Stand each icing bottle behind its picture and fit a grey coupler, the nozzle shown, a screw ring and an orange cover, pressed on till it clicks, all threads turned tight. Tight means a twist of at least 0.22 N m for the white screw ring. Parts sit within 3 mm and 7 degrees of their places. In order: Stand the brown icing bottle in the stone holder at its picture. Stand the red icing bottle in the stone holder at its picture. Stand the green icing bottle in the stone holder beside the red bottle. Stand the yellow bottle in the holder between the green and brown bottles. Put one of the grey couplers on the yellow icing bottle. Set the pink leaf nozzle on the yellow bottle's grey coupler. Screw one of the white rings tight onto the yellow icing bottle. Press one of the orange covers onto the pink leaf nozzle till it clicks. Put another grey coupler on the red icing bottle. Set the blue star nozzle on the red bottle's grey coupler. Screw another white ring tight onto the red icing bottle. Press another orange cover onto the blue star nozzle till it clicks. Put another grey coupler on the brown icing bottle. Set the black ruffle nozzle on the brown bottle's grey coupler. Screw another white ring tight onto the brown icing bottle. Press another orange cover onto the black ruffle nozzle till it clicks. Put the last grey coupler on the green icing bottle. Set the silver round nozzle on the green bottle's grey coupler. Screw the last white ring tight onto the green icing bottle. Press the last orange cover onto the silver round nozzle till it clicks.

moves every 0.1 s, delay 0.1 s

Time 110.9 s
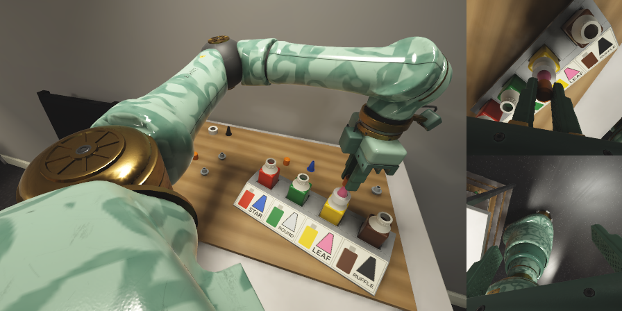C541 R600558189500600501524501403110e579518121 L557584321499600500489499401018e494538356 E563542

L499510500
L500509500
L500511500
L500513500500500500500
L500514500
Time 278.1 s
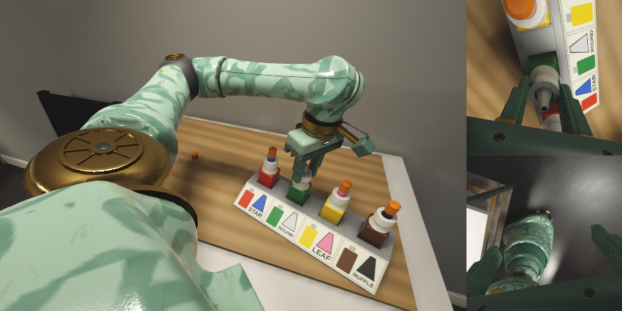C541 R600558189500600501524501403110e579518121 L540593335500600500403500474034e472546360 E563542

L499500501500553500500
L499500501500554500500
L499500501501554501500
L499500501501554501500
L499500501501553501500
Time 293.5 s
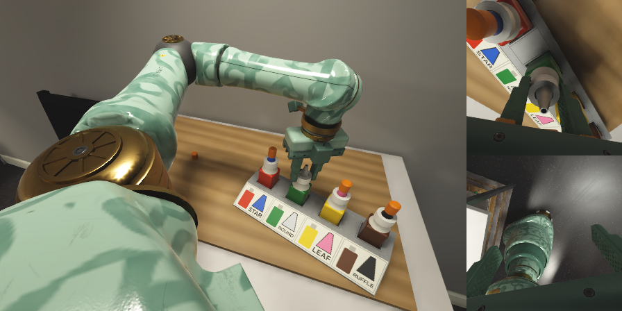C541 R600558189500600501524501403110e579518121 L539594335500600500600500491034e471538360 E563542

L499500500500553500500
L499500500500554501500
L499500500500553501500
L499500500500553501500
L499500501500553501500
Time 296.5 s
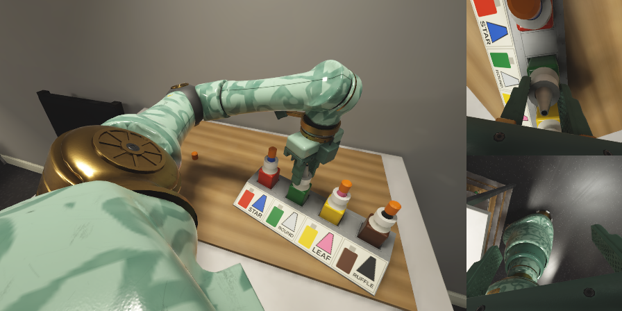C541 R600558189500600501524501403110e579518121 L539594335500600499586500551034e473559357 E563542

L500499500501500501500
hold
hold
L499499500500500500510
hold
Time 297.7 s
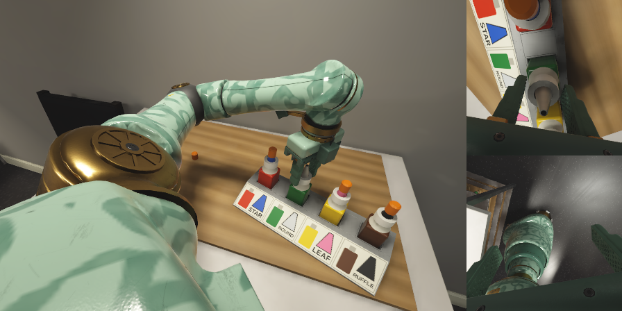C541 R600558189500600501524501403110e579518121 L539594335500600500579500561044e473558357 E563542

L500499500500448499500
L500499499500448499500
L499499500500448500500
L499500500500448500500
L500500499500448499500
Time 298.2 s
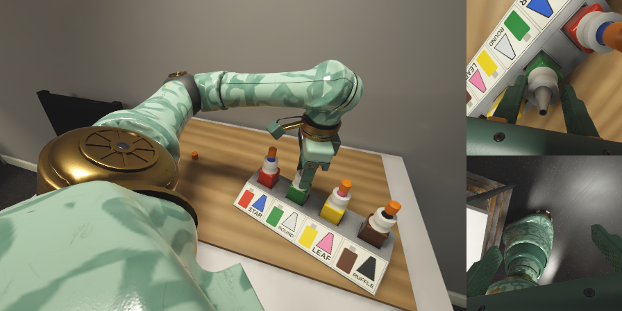C541 R600558189500600501524501403110e579518121 L539594335500600500494500600044e472552359 E563542

L500499499501449499500
L499499500501448500500
L499500500500448500500
L500500500500448499500
L500499500500448499500
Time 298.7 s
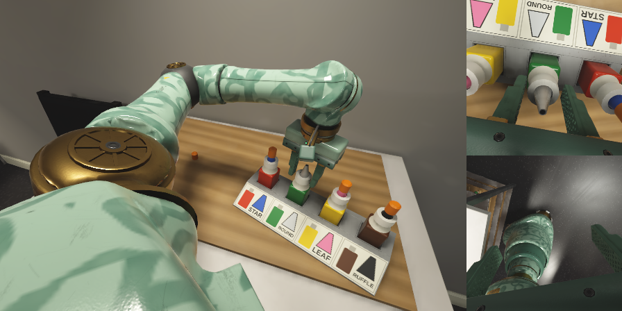C541 R600558189500600501524501403110e579518121 L539595335500600500414500552044e471548359 E563542

L500499500500448500500
L500499500500449500500
L500500500501448500500
L499500500501448500500
L499499499500448499500
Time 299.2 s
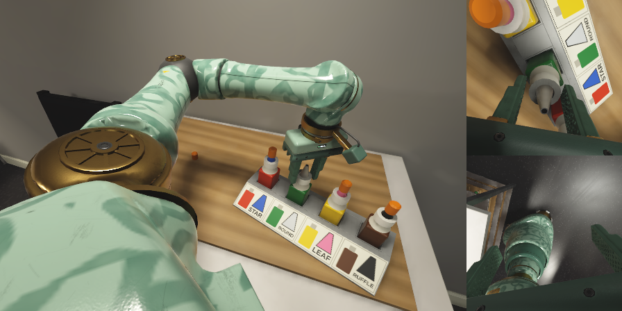C541 R600558189500600501524501403110e579518121 L540594335500600501409500458044e471545360 E563542

L499499499500448499500
L499500500500448500500
L500500500500448500500
L500500500500448500500
L500499500500448500500
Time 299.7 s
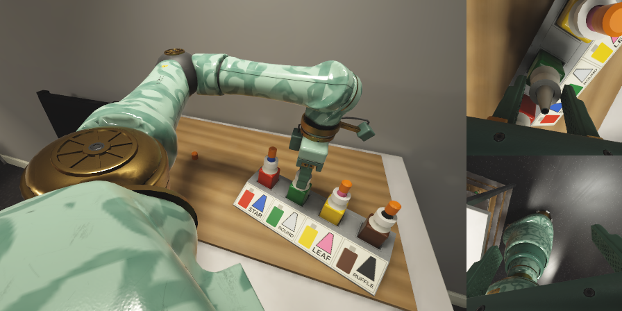C541 R600558189500600501524501403110e579518121 L539595335500600500483500401044e471542360 E563542

L500499500500448499500
L499500499501452499500
L499500499501470500500
L500499500500489500500
hold
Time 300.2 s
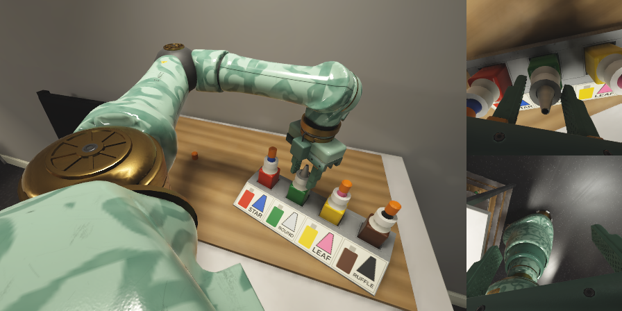C541 R600558189500600501524501403110e579518121 L539594335500600501547501412044e471540360 E563542

hold
L500500500500501500483
hold
hold
L499500500
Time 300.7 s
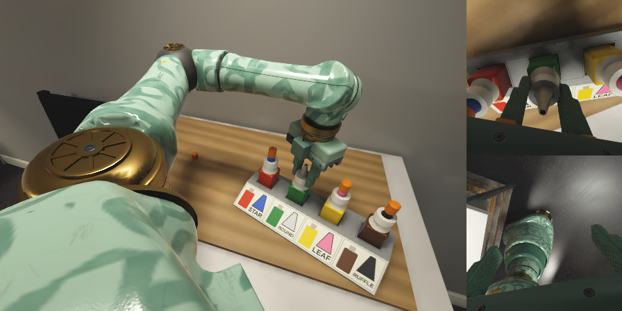C541 R600558189500600501524501403110e579518121 L540594335500600500547500412034e471541360 E563542

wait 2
L499500500500523500500
L499500500500546500500
L499500500500555501500
L499500500500556501500
L499500500500555501500
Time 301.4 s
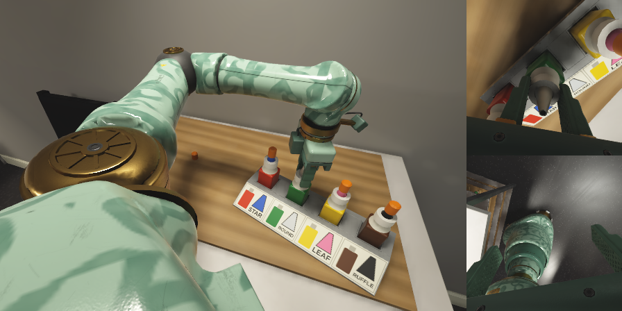C541 R600558189500600501524501403110e579518121 L540594335501600500474501403034e471543360 E563542

L499500500500555501500
L499500500500556502500
L499500500500556502500
L499500500500555501500
L499500501500557501500
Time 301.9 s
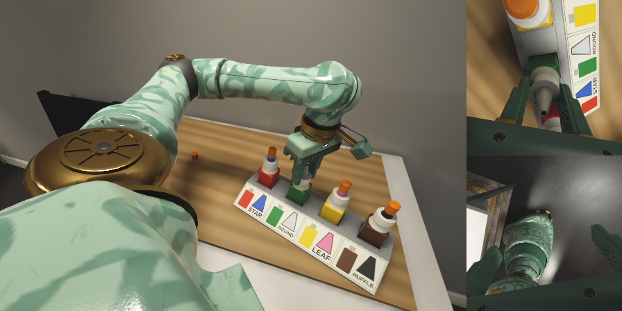C541 R600558189500600501524501403110e579518121 L540595335500600500404500471035e471546360 E563542

L499500500500558501500
L499500499499558501500
L499500499499557501492
L498500499500557501500
L498500499500557501500
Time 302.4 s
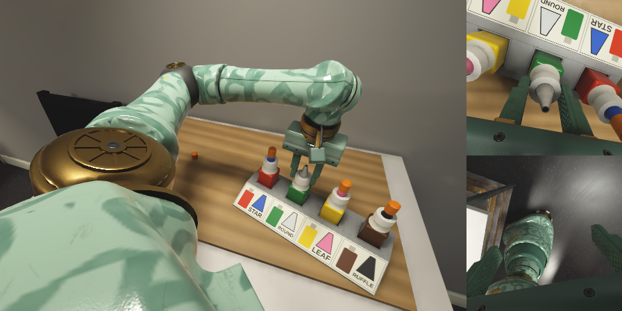C541 R600558189500600501524501403110e579518121 L540594335500600500427500568035e471550359 E563542

L498501500500554501500
L498500501500534501500
L498500501501513501500
hold
hold
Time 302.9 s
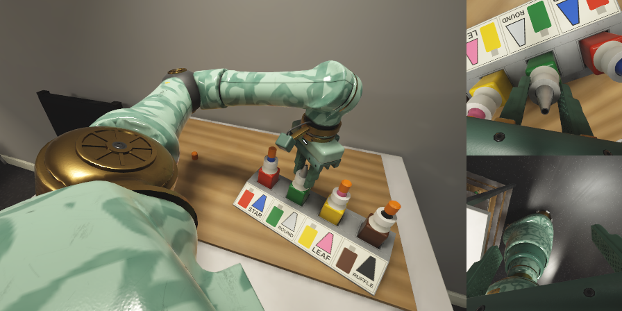C541 R600558189500600501524501403110e579518121 L540595335500600500469500595034e472552359 E563542

L498500501501501500514
hold
L499500501
hold
hold
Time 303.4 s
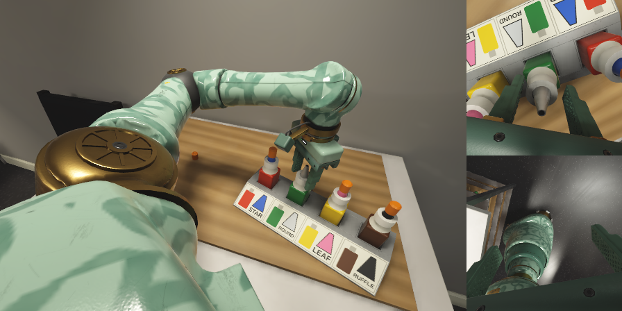C541 R600558189500600501524501403110e579518121 L539595335500600500470500595048e472552359 E563542

hold
hold
L500487500
L498473501
L491463505500497500500
L481460511500494500500
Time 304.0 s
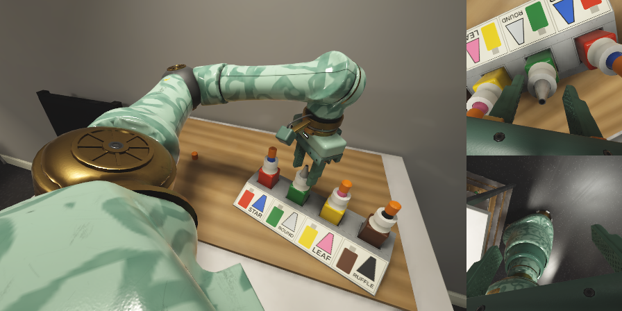C541 R600558189500600501524501403110e579518121 L539587336500600501470500595048e471547359 E563542

L469469519499492500500
L459483526499490501500
L454495529500488501500
L452503529500488500500
L453508529500489500500
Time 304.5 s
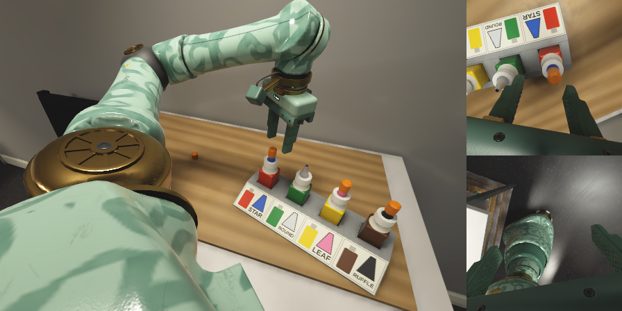C541 R600558189500600501524501403110e579518121 L520577348500600500453500588048e446539356 E563542

L454511529500489501500
L455514529500488501500
L455517528500488500500e461490476
L456519527500489500500e467494477
L457522527501489500500e473496479
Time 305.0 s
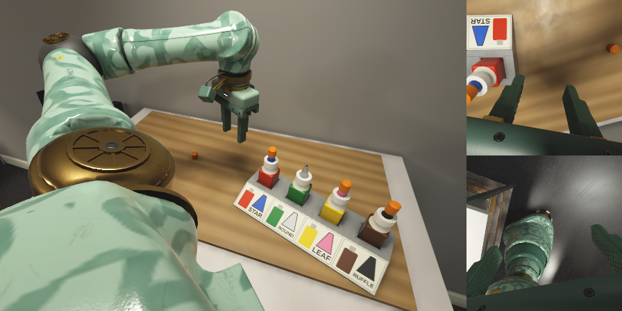C541 R600558189500600501524501403110e579518121 L495584364500600500435501576048e423533344 E563542

L458525526501489501500e477499481
L460527525500489500500
L463531524500488500500
L467534521501488500500
L477532514501491500500
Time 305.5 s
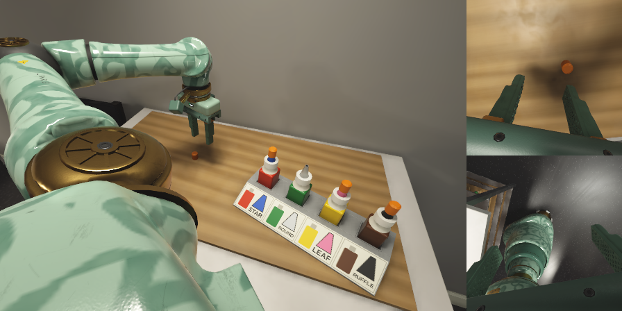C541 R600558189500600501524501403110e579518121 L474600378500600500420500561048e415533336 E563542

L487527508500493500500
L495515503
hold
L500499500
hold
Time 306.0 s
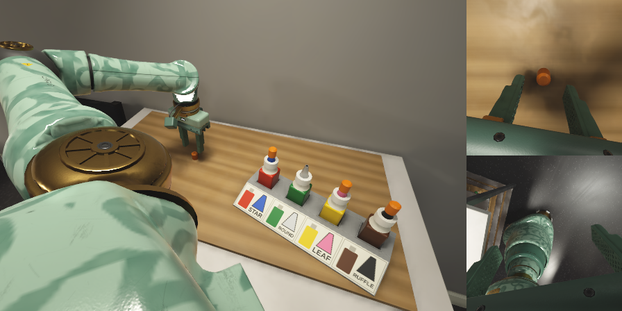C541 R600558189500600501524501403110e579518121 L469609381500600500416500554048e415534336 E563542

L500502500501500500486
L501513500
L501522500
L501521500
L500515500
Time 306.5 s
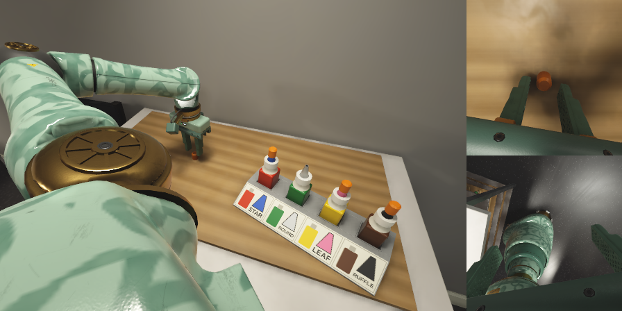C541 R600558189500600501524501403110e579518121 L469615381500600500416500554034e417535338 E563542

L499507500500500500500
hold
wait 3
L501500500
hold
hold
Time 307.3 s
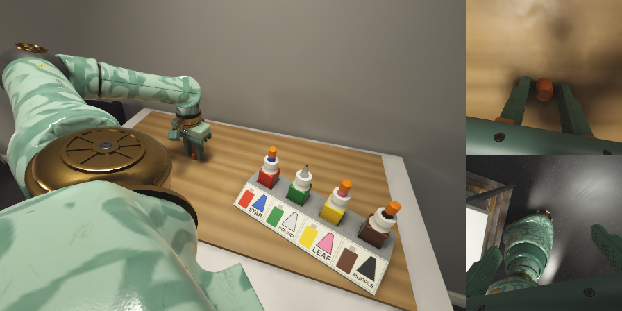C541 R600558189500600501524501403110e579518121 L469618381500600500416500554034e417535339 E563542

L500499500
hold
hold
L500500499500500500466
hold
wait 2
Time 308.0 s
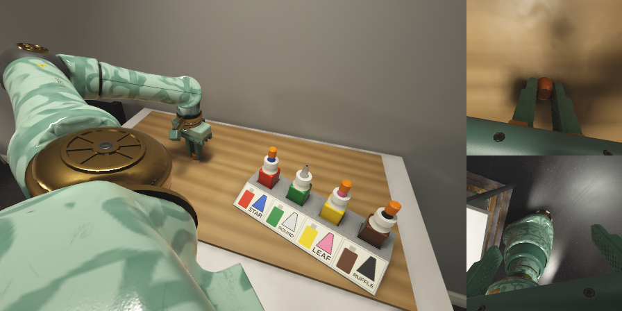C541 R600558189500600501524501403110e579518121 L470618381500600500416500554018e417535339 E563542

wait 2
L503489498e499502499
L508478495e497500497
L518469488e499497499
L527466482e505496504
L534467479e509497508
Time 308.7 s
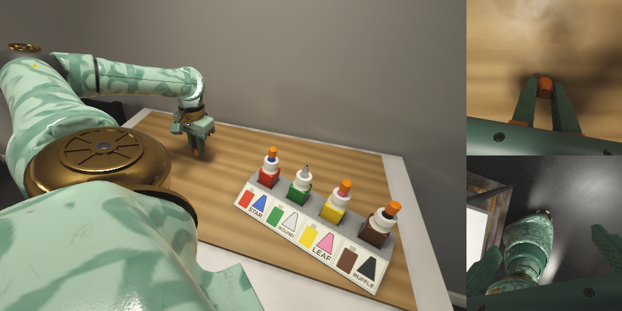C541 R600558189500600501524501403110e579518121 L475608378500600501416500554018e417534338 E563542

L536468477
L537469476
L538470476
L538472476
L539473475
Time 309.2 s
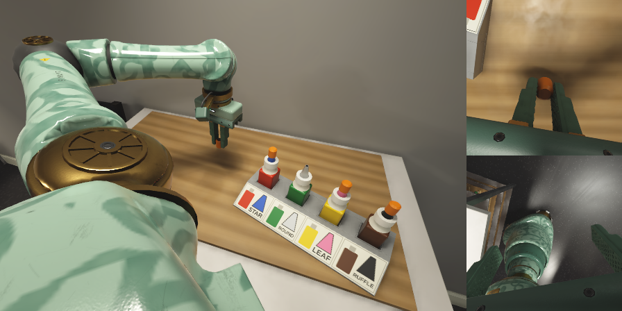C541 R600558189500600501524501403110e579518121 L495591365500600500416500554018e426534346 E563542

L539475475500500500500
L540475475
L541477474
L541479474
L542481473e554507515
